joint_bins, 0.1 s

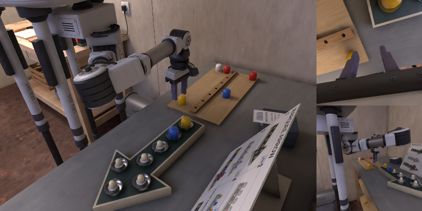R joints 61 97 -79 142 -75 91 -81, 518 61 117, -3 1 -100, -29 -96 0, 47. Torso joints 612. Base. Camera 831 -654 597, -42 72 -56, 89 46 -7

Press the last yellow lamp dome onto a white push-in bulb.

115 129 123 128 125 124 141 108 128 128 128 128
